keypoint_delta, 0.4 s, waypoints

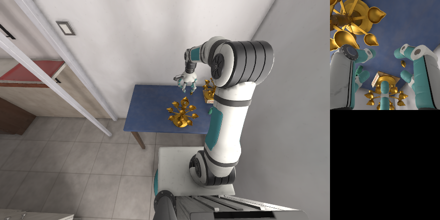R 165 597 596, 6 100 1, 53 -4 84, 67, tips 0 -41 147, 40 -13 146, 25 34 146, -25 33 147, -40 -12 147. Base. Camera 846, 0 84 55, 100 0 0

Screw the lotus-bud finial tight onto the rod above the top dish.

R534546580528499482462503516t500500500i500500500m500500500r501500500l500500500 B500500500
